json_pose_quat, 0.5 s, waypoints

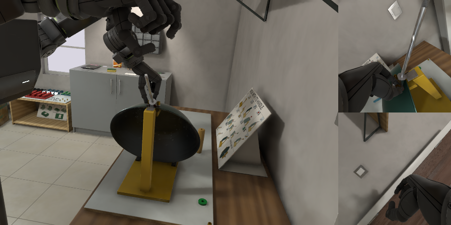R 602 -280 509, 64 0 -77, 77 0 64, 11, tips 14 23 91, 14 56 92, 5 36 62, -8 34 55, -17 33 50. L 506 100 313, 1 0 -100, -98 -19 -1, 0, tips 14 -30 104, 14 -47 106, 6 -38 53, -8 -35 47, -18 -35 43. Base. Camera 661 -631 538, -12 94 -33, 99 15 8
{"right": {"position": [0.602, -0.280, 0.509], "rotation": [0.241, 0.666, 0.665, 0.239], "gripper": 0.011, "thumb": [0.014, 0.023, 0.091], "index": [0.014, 0.056, 0.092], "middle": [0.005, 0.036, 0.062], "ring": [-0.008, 0.034, 0.055], "little": [-0.017, 0.033, 0.050]}, "left": {"position": [0.506, 0.100, 0.313], "rotation": [0.002, -0.770, 0.637, -0.002], "gripper": 0.000, "thumb": [0.014, -0.030, 0.104], "index": [0.014, -0.047, 0.106], "middle": [0.006, -0.038, 0.053], "ring": [-0.008, -0.035, 0.047], "little": [-0.018, -0.035, 0.043]}, "base": [0.000, 0.000, 0.000]}

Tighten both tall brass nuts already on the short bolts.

{"right": {"index": [0.015, 0.055, 0.092], "little": [-0.018, 0.033, 0.050]}, "left": {"position": [0.506, 0.099, 0.314], "rotation": [0.002, -0.812, 0.584, -0.001], "gripper": 0.006, "thumb": [0.014, -0.027, 0.104], "index": [0.013, -0.051, 0.105], "middle": [0.006, -0.038, 0.052], "ring": [-0.008, -0.035, 0.048]}}
